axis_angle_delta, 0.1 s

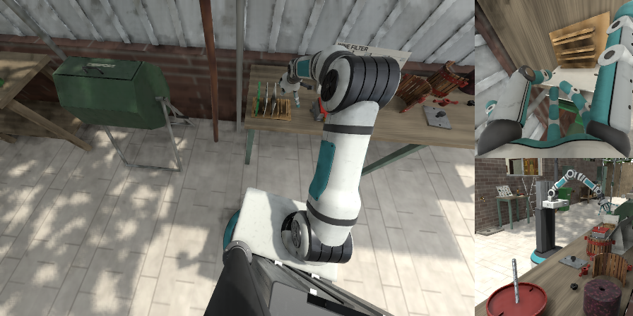R 789 155 192, 53 3 -85, -42 88 -22, 22, tips 0 -19 146, 110 -35 132, 11 15 147, -11 15 147, -113 -37 129. Base. Camera 2 206 825, 41 13 -90, 29 -96 0

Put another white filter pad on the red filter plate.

position: 0.5 3.2 -0.2; rotation: 0.45 0.55 -0.71 9.2; gripper: 2.2; thumb: 0.0 0.0 0.0; index: 0.3 -0.1 -0.4; middle: 0.0 0.0 0.0; ring: 0.0 0.0 0.1; little: 0.0 0.0 0.1
base: 0.0 0.0 0.0
